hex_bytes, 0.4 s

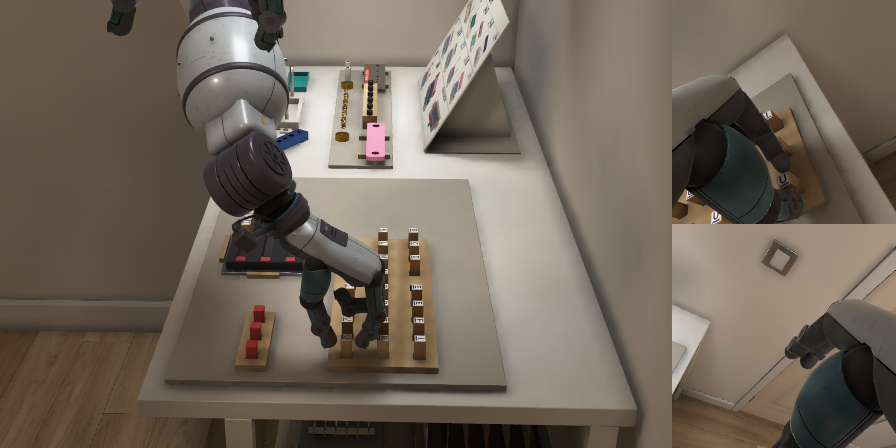R -132 246 900, 0 100 0, 98 0 -21, 119, tips 21 -14 152, 30 130 154, 6 130 155. L 8 714 1095, 1 100 2, -100 1 1, 10, tips 21 -36 154, 24 -79 154, 9 -55 93. Camera 768, 0 45 89, 100 1 0

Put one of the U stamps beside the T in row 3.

800800800800800800000800800800800800800800800800800800800800800800FFF8027927FA800846805800800800
